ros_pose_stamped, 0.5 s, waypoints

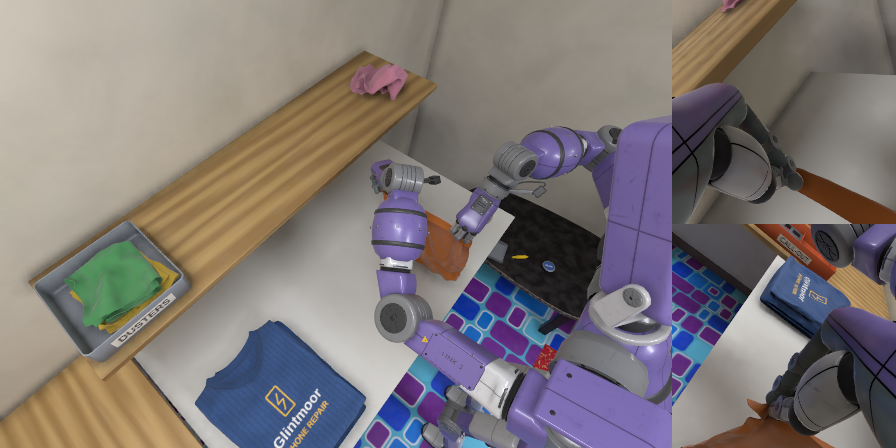R 358 -123 1056, 5 -1 -100, 5 100 0, 0, tips 14 42 123, 21 49 125, 4 47 124, -13 47 122. L 606 -124 1055, 5 -10 -99, -82 57 -9, 0, tips 11 -52 120, 20 -41 122, 2 -55 129, -12 -47 121. Base. Camera 305 451 1826, 36 -42 -83, -76 -65 0
right_pose: {position: {x: 0.3580, y: -0.1227, z: 1.0563}, orientation: {x: 0.024, y: 0.999, z: -0.003, w: 0.023}}
right_gripper: {position: 0.0000}
right_thumb: {thumb_x: 0.0144, thumb_y: 0.0416, thumb_z: 0.1234}
right_index: {index_x: 0.0211, index_y: 0.0488, index_z: 0.1252}
right_middle: {middle_x: 0.0036, middle_y: 0.0469, middle_z: 0.1244}
right_ring: {ring_x: -0.0126, ring_y: 0.0468, ring_z: 0.1219}
left_pose: {position: {x: 0.6060, y: -0.1236, z: 1.0552}, orientation: {x: 0.462, y: -0.885, z: 0.054, w: 0.002}}
left_gripper: {position: 0.0000}
left_thumb: {thumb_x: 0.0113, thumb_y: -0.0518, thumb_z: 0.1205}
left_index: {index_x: 0.0204, index_y: -0.0410, index_z: 0.1220}
left_middle: {middle_x: 0.0017, middle_y: -0.0549, middle_z: 0.1291}
left_ring: {ring_x: -0.0123, ring_y: -0.0468, ring_z: 0.1212}
base: {forward: 0.0000, left: 0.0000, turn_left: 0.000}

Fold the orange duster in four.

right_pose: {position: {x: 0.3577, y: -0.0820, z: 1.0099}, orientation: {x: 0.023, y: 0.999, z: -0.013, w: 0.018}}
right_thumb: {thumb_x: 0.0210, thumb_y: 0.0804, thumb_z: 0.0993}
right_index: {index_x: 0.0181, index_y: 0.0228, index_z: 0.1103}
right_middle: {middle_x: 0.0055, middle_y: 0.0356, middle_z: 0.1178}
right_ring: {ring_x: -0.0126, ring_y: 0.0475, ring_z: 0.1218}
left_pose: {position: {x: 0.6064, y: -0.0818, z: 1.0101}, orientation: {x: 0.493, y: -0.868, z: 0.054, w: 0.000}}
left_thumb: {thumb_x: 0.0208, thumb_y: -0.0829, thumb_z: 0.0992}
left_index: {index_x: 0.0176, index_y: -0.0236, index_z: 0.1110}
left_middle: {middle_x: 0.0054, middle_y: -0.0335, middle_z: 0.1170}
left_ring: {ring_x: -0.0123, ring_y: -0.0472, ring_z: 0.1212}
base: {forward: 0.0001, left: -0.0001, turn_left: 0.000}
